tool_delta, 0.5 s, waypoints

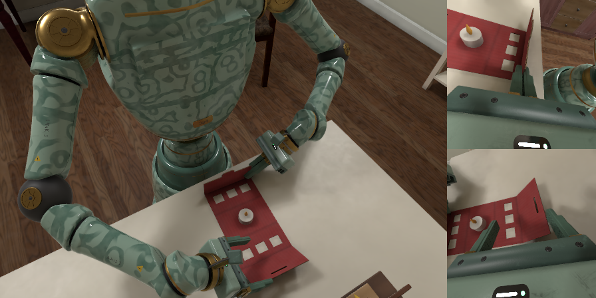R 68 731 241, 74 58 33, 41 -1 -91, 92. L 67 769 498, -74 58 -33, -42 -2 91, 1. Base. Camera 1594, 0 80 60, 100 0 0

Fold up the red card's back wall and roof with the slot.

R491479498502500500460 L500497500501500500499 B500500500
